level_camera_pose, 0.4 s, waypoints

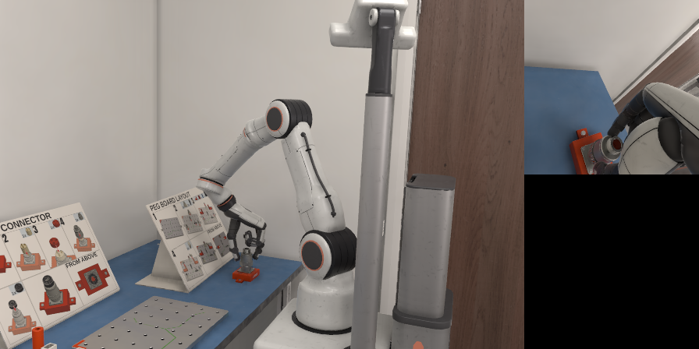R -36 535 1675, 0 100 0, 94 0 34, 25, tips 22 34 176, 21 99 178, 9 61 101, -14 57 87, -30 55 79. Base. Camera 614, 0 15 99, 100 -3 0
R491634669500600500594500534025t500500500i500500500m500500500r500500500l500500500 B500500500

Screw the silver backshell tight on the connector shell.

R491633669500600500538500592024t500501500i500499500m499500504r500500505l500500505
